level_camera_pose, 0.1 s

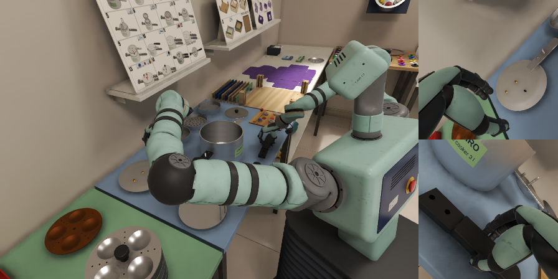R 236 662 926, 0 100 0, -91 0 43, 31, tips 13 17 104, 18 59 106, 3 60 105. L -198 469 660, 0 100 0, 88 0 -48, 44, tips 12 -11 105, 17 -67 105, 3 -68 105. Base. Camera 685, -3 56 83, 100 5 0
R559665481500600500409500543031t500500500i500500500m500500500 L451617415500600500588500452044t500500500i500500500m500500500 B500500500

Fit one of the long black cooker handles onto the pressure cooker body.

R559661481500600500409500543016t501511498i500494498m500497499 Li500501500
